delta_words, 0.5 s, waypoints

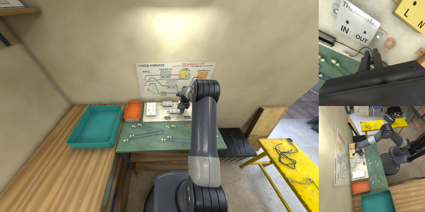R 194 681 602, 0 100 0, 66 0 75, 11. Base. Head 0 45. Camera 728, 0 71 71, 100 0 0

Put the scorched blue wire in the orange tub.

R right 2 down 24 near 2 cw 2 B500500500 E499500
